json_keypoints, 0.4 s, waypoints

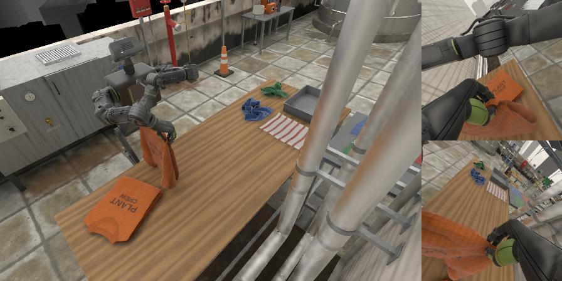R 613 -177 360, -2 -7 -100, 27 96 -7, 3, tips 18 40 124, 25 57 126, 4 58 126, -13 52 122, -28 52 109. L 408 -171 358, 1 -8 -100, -21 97 -8, 3, tips 15 -44 122, 21 -61 126, 4 -63 125, -12 -58 122, -27 -57 109. Base. Camera 1362 -583 1113, -53 50 -68, 71 71 -4
{"right": {"points": [615.3, -169.2, 479.9, 610.2, -188.3, 361.0, 616.5, -166.2, 359.4], "thumb": [17.8, 39.8, 123.5], "index": [25.1, 57.2, 125.8], "middle": [4.5, 58.5, 126.0], "ring": [-13.1, 52.1, 121.8], "little": [-28.0, 52.1, 109.0]}, "left": {"points": [406.5, -161.4, 477.9, 405.1, -159.3, 357.4, 409.9, -181.8, 359.2], "thumb": [15.1, -43.8, 121.6], "index": [21.3, -61.1, 125.5], "middle": [3.7, -62.7, 125.4], "ring": [-12.3, -58.5, 122.0], "little": [-27.3, -57.4, 109.1]}, "base": [0.0, 0.0, 0.000]}

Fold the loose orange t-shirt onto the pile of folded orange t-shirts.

{"right": {"points": [615.5, -169.7, 517.2, 610.9, -187.3, 398.2, 616.4, -168.1, 396.8], "thumb": [19.1, 67.6, 110.3], "index": [20.3, 39.1, 117.8], "middle": [4.8, 48.6, 121.3], "ring": [-12.5, 51.0, 121.5]}, "left": {"points": [406.4, -160.5, 515.9, 405.4, -160.1, 395.5, 409.6, -179.6, 397.1], "thumb": [18.1, -65.8, 110.5], "index": [20.3, -44.5, 119.3], "middle": [4.3, -53.1, 121.4], "ring": [-12.1, -56.1, 121.2], "little": [-27.2, -57.3, 109.1]}, "base": [0.0, 0.1, 0.000]}
